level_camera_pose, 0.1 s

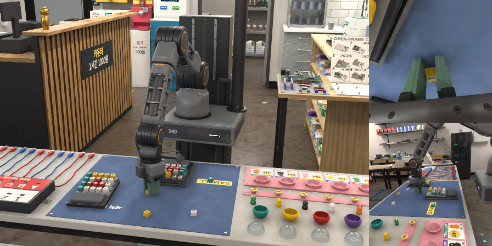R -104 638 1239, 0 100 0, 57 0 -82, 17. Base. Camera 651, 0 31 95, 100 0 0
R474659560500600500557500418017 B500500500

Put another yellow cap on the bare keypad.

R476651561500600500551500414013
